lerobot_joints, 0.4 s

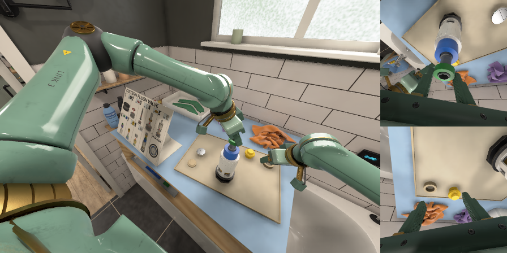R joints 72 32 -75 99 78 -87 65, 557 -97 1015, 45 20 -87, -43 90 -2, 74. L joints 124 32 -119 112 110 -51 43, 482 64 1131, 31 -36 -88, 74 67 -1, 40. Torso joints 395. Base. Camera 122 42 1443, 68 38 -63, 49 -87 0
{"right_j1.pos": 72.5, "right_j2.pos": 32.0, "right_j3.pos": -74.9, "right_j4.pos": 99.0, "right_j5.pos": 78.2, "right_j6.pos": -86.9, "right_j7.pos": 65.2, "right_grip.pos": 67, "left_j1.pos": 124.5, "left_j2.pos": 32.5, "left_j3.pos": -119.2, "left_j4.pos": 112.1, "left_j5.pos": 109.5, "left_j6.pos": -51.5, "left_j7.pos": 43.1, "left_grip.pos": 36, "t1.pos": 394.9, "forward.pos": 0.0, "left.pos": 0.0, "turn_left.pos": 0.0}

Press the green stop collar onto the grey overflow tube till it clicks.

{"right_j1.pos": 72.6, "right_j2.pos": 32.1, "right_j3.pos": -74.8, "right_j4.pos": 99.1, "right_j5.pos": 78.3, "right_j6.pos": -87.0, "right_j7.pos": 65.3, "right_grip.pos": 67, "left_j1.pos": 124.0, "left_j2.pos": 32.0, "left_j3.pos": -120.4, "left_j4.pos": 112.4, "left_j5.pos": 107.6, "left_j6.pos": -49.8, "left_j7.pos": 43.7, "left_grip.pos": 27, "t1.pos": 394.1, "forward.pos": 0.0, "left.pos": 0.0, "turn_left.pos": 0.0}
